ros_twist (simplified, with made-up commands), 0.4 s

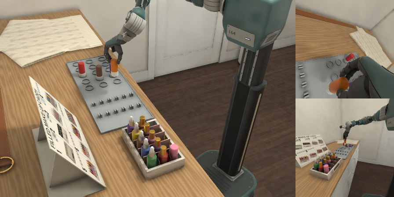R 452 -395 195, 0 0 -100, 42 -91 0, 25, tips 15 26 124, 24 66 126, 6 67 125, -10 43 56, -22 42 50. Base. Camera 1141 661 913, -52 -61 -60, -77 64 2

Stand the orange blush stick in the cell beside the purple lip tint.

twist: {linear: {x: 0.039, y: 0.230, z: 0.002}, angular: {x: 0.00, y: 0.00, z: 0.00}}
gripper: {position: 0.011}
thumb: {thumb_x: 0.000, thumb_y: 0.000, thumb_z: 0.000}
index: {index_x: 0.000, index_y: 0.000, index_z: 0.000}
middle: {middle_x: 0.000, middle_y: 0.000, middle_z: 0.000}
ring: {ring_x: 0.000, ring_y: 0.000, ring_z: 0.000}
little: {little_x: 0.000, little_y: 0.000, little_z: 0.000}
cmd_vel: {linear: {x: 0.000, y: 0.000}, angular: {z: 0.000}}
